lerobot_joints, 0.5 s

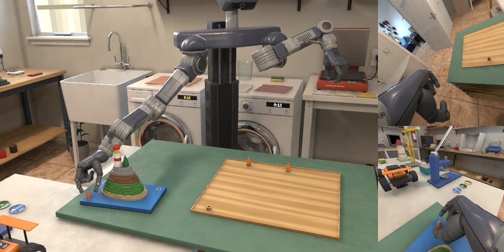R joints 59 60 -44 36 6 -44 88, 563 -736 51, 56 -11 -82, -15 -99 4, 19, tips 15 22 124, 15 69 125, 6 43 72, -10 40 63, -22 40 57. L joints -33 99 61 115 -73 -106 -76, 424 298 303, -1 0 -100, -100 0 1, 22, tips 17 -21 107, 17 -72 108, 7 -44 74, -10 -40 66, -22 -39 59. Torso joints 556. Base. Camera 1742 -679 657, -91 24 -33, 26 96 -3
{"right_j1.pos": 59.4, "right_j2.pos": 59.5, "right_j3.pos": -43.9, "right_j4.pos": 36.3, "right_j5.pos": 6.3, "right_j6.pos": -44.1, "right_j7.pos": 88.3, "right_grip.pos": 20, "right_thumb_x.pos": 14.8, "right_thumb_y.pos": 22.1, "right_thumb_z.pos": 124.3, "right_index_x.pos": 15.1, "right_index_y.pos": 69.2, "right_index_z.pos": 125.4, "right_middle_x.pos": 6.5, "right_middle_y.pos": 42.9, "right_middle_z.pos": 72.0, "right_ring_x.pos": -9.9, "right_ring_y.pos": 39.7, "right_ring_z.pos": 63.2, "right_little_x.pos": -21.5, "right_little_y.pos": 39.8, "right_little_z.pos": 56.6, "left_j1.pos": -32.9, "left_j2.pos": 99.3, "left_j3.pos": 61.3, "left_j4.pos": 115.1, "left_j5.pos": -73.2, "left_j6.pos": -106.5, "left_j7.pos": -75.9, "left_grip.pos": 23, "left_thumb_x.pos": 16.6, "left_thumb_y.pos": -21.0, "left_thumb_z.pos": 106.7, "left_index_x.pos": 16.6, "left_index_y.pos": -72.2, "left_index_z.pos": 107.6, "left_middle_x.pos": 6.6, "left_middle_y.pos": -43.7, "left_middle_z.pos": 73.9, "left_ring_x.pos": -10.1, "left_ring_y.pos": -40.0, "left_ring_z.pos": 66.0, "left_little_x.pos": -21.6, "left_little_y.pos": -39.0, "left_little_z.pos": 59.2, "t1.pos": 555.9, "forward.pos": 0.0, "left.pos": 0.0, "turn_left.pos": 0.0}

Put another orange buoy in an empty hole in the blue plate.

{"right_j1.pos": 61.6, "right_j2.pos": 67.0, "right_j3.pos": -41.8, "right_j4.pos": 46.3, "right_j5.pos": 12.0, "right_j6.pos": -59.2, "right_j7.pos": 82.5, "right_grip.pos": 18, "right_thumb_x.pos": 14.8, "right_thumb_y.pos": 24.5, "right_thumb_z.pos": 124.4, "right_index_x.pos": 15.4, "right_index_y.pos": 68.9, "right_index_z.pos": 125.3, "right_middle_x.pos": 6.5, "right_middle_y.pos": 43.4, "right_middle_z.pos": 73.9, "right_ring_x.pos": -9.9, "right_ring_y.pos": 39.7, "right_ring_z.pos": 65.1, "right_little_x.pos": -20.9, "right_little_y.pos": 39.0, "right_little_z.pos": 59.6, "left_j1.pos": -32.9, "left_j2.pos": 99.4, "left_j3.pos": 61.2, "left_j4.pos": 115.1, "left_j5.pos": -73.2, "left_j6.pos": -106.5, "left_j7.pos": -75.9, "left_grip.pos": 23, "left_thumb_x.pos": 16.5, "left_thumb_y.pos": -21.0, "left_thumb_z.pos": 106.7, "left_index_x.pos": 16.6, "left_index_y.pos": -72.2, "left_index_z.pos": 107.7, "left_middle_x.pos": 6.6, "left_middle_y.pos": -43.7, "left_middle_z.pos": 74.0, "left_ring_x.pos": -10.1, "left_ring_y.pos": -39.9, "left_ring_z.pos": 66.1, "left_little_x.pos": -20.8, "left_little_y.pos": -39.0, "left_little_z.pos": 58.4, "t1.pos": 555.5, "forward.pos": 0.0, "left.pos": 0.0, "turn_left.pos": 0.0}
